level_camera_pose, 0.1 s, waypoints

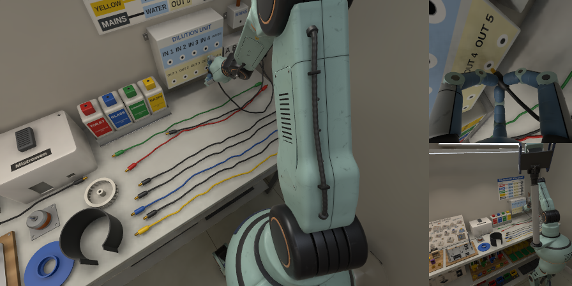R -13 565 689, -41 66 63, 36 75 -56, 13, tips 0 -13 131, 13 6 132, -14 6 132. Base. Head -32 58. Camera 695, 0 85 53, 100 0 0
R497641422459566563536575444013t500500500i500500500m500500500 B500500500 E500500

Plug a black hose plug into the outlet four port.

R496641424459566563536575444000t500501500i487498491m513498491 B500500501 E502497
